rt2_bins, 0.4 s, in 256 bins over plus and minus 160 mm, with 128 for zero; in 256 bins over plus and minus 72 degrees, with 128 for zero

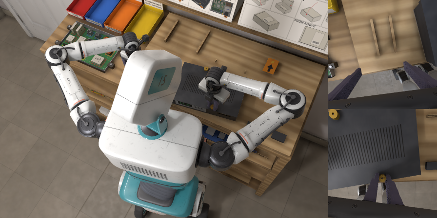R 366 -151 84, 0 0 -100, -39 -92 0, 20. L 444 224 106, 0 0 -100, -26 -97 0, 128. Base. Camera -311 -257 1448, 40 21 -89, 28 -95 -10

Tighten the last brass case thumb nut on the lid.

0 128 128 129 128 128 76 222 128 128 128 128 128 128 0 128 128 128
